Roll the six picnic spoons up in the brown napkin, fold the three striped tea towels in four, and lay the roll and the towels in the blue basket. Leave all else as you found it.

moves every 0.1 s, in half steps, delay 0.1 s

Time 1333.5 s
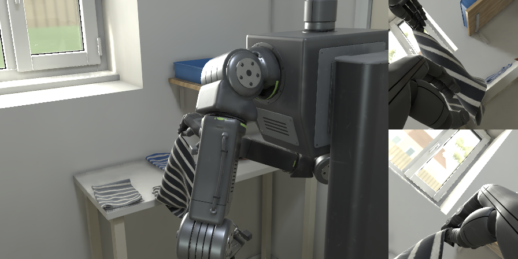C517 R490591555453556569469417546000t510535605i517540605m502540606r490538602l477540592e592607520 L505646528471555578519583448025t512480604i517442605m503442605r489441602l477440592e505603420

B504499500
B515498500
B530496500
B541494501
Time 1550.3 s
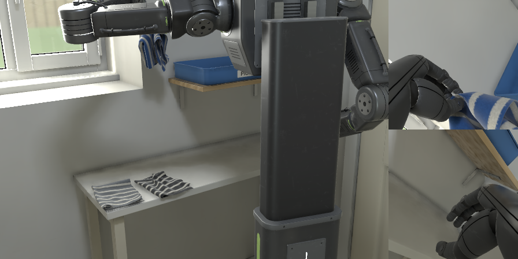C517 R590621618484582555476443579030t513518604i517561605m503560605r490561602l477563592e621563514 L465516637512585552481553417000t514463603i518451605m504452605r489456602l477454592e430508527

B484476513
B478467518
B473459523
B468452527
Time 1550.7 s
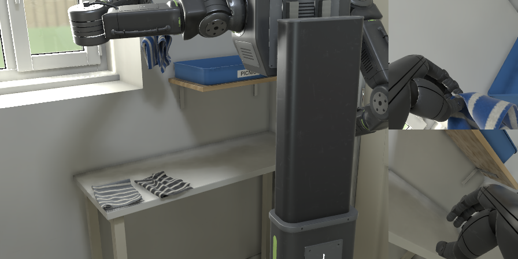C517 R599621615481582554473443578030t513518604i517561605m503560605r490561602l477563592e632563512 L473517628510585552485553417000t514463603i518451605m504452605r489456602l477454592e440508519

B465447530
B464445531
B464444531
B464445530
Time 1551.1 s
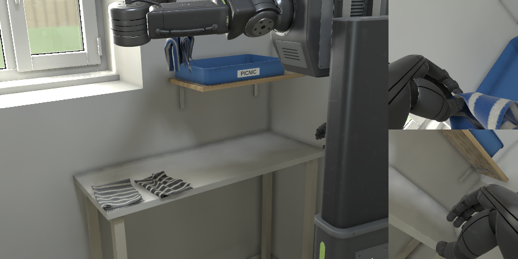C517 R618621609477582552466443575030t513518604i517561605m503560605r490561602l477563592e658563510 L491516612505585553492553416000t514463603i518451605m504452605r489456602l477454592e466508501

B466449529
B470455526
B475462522
B480470516
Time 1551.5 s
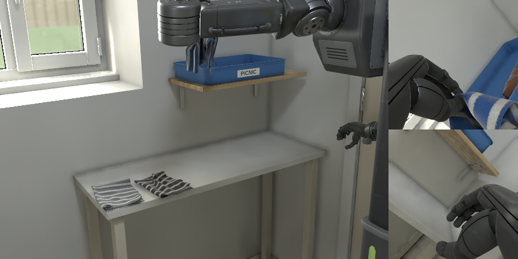C517 R635621606472582550461443572030t513518604i517561605m503560605r490561602l477563592e684563511 L510516598501585553499553415000t514463603i518451605m504452605r489456602l477454592e494508485

B486480511
B493490506
hold
hold
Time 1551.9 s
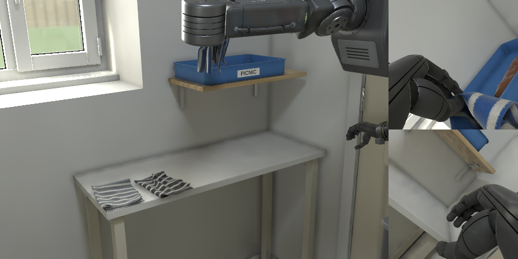C517 R642621605471582549459443571030t513518604i517561605m503560605r490561602l477563592e695563511 L516516594499585553501553415000t514463603i518451605m504452605r489456602l477454592e506508479

hold
hold
hold
hold
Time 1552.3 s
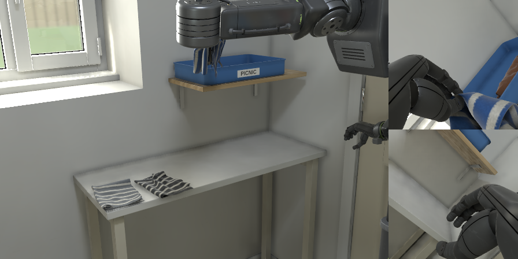C517 R640621605471582549458443571030t513518604i517561605m503560605r490561602l477563592e695563511 L514517594500585553502553415000t514463603i518451605m504452605r489456602l477454592e506508479

hold
hold
hold
hold
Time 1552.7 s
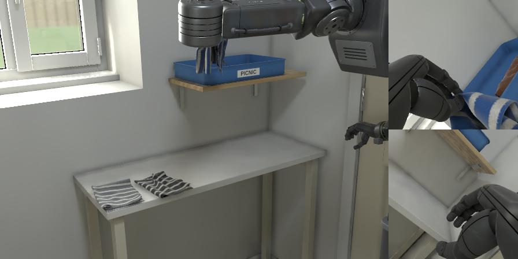C517 R641621605471582549458443571030t513518604i517561605m503560605r490561602l477563592e695563511 L515516594499585553501553415000t514463603i518451605m504452605r489456602l477454592e506508479

hold
hold
hold
L506500503
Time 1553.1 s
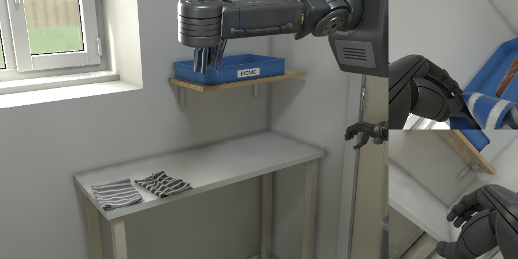C517 R641621605471582549458443571030t513518604i517561605m503560605r490561602l477563592e695563511 L515516594499585553501553415000t514463603i518451605m504452605r489456602l477454592e506508479

L519506515503496500500
L537510531504494502500
L550512544507492502500
L554514548507490502500
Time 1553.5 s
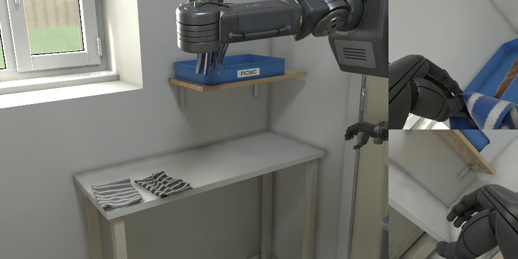C517 R641621605471582549458443571030t513518604i517561605m503560605r490561602l477563592e695563511 L518518597498584554503554416000t514463603i518451605m504452605r489456602l477454592e505511482

L554514548510490502500
L552514547510490502500
L554514545510490502500
L554514545508490500500
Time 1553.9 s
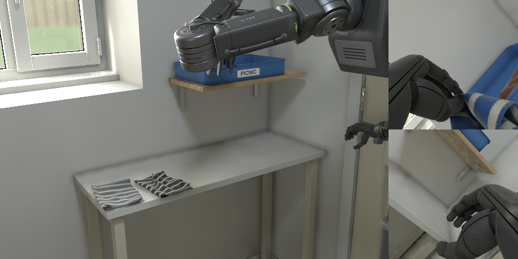C517 R641621605471582549458443571030t513518604i517561605m503560605r490561602l477563592e695563511 L526520606494581558507558419000t514463603i518451605m504452605r489456602l477454592e504522494

L555514547508490500500
L555514547508490500500
L555514547508490503500
L554514545508490503500
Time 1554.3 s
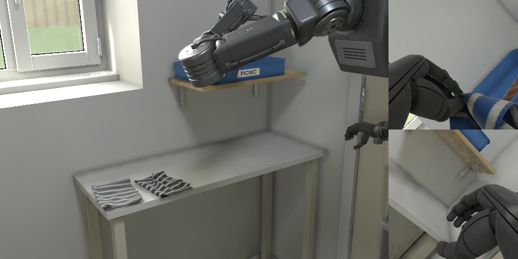C517 R641621605471582549458443571030t513518604i517561605m503560605r490561602l477563592e695563511 L536523615490578562513563423000t514463603i518451605m504452605r489456602l477454592e508536511

L554516545508490503500
L554516545508490500500
L554518543507492502500
L553520544504492502500e541532563
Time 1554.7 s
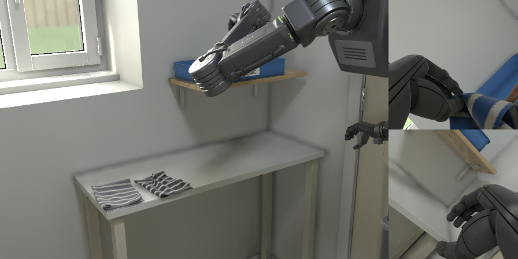C517 R641621606471582549458443571030t513518604i517561605m503560605r490561602l477563592e695563511 L544526622486575565516566427000t514463603i518451605m504452605r489456602l477454592e513543521

L554520543504492502500e542528562
L553522544503490500500e545526559
L553522541503492500500
L551524542501492501500
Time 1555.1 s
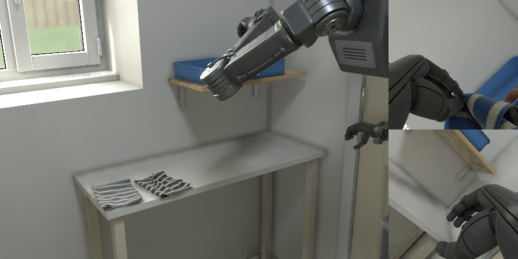C517 R641621606471582549458443571030t513518604i517561605m503560605r490561602l477563592e695563511 L552530631482574565519568429000t514463603i518451605m504453605r489456602l477454592e521548532

L551524542501492501500
L551522542503492500500
L553522541503492500500
L553522541503492500500l500501500
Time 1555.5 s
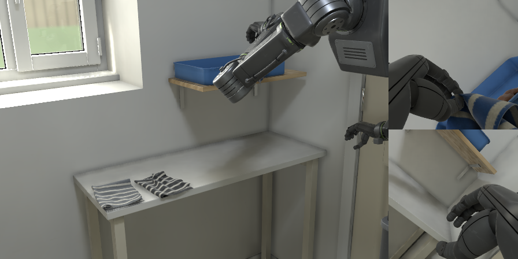C517 R641621606471582549458443571030t513518604i517561605m503560605r490561602l477563592e695563511 L560534638478573565523568431000t514463603i518451605m504453605r489456602l477454592e530552541

L553522541501492501500
L553522541501492501500e553506544
L551524542503492503500e553502541
L551524542504492502500e554502540
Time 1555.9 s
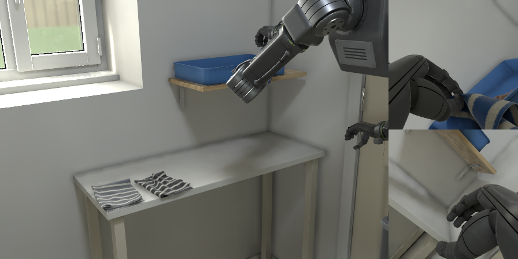C517 R641621606471582549458443571030t513518604i517561605m503560605r490561602l477563592e695563511 L569538646475572564526569432000t513463603i518451605m504453605r489456602l477455592e539554549

L550522541503492500500e557500537
L550522541503492500500e557498537
L550522541503492500500
L547522538503492500500
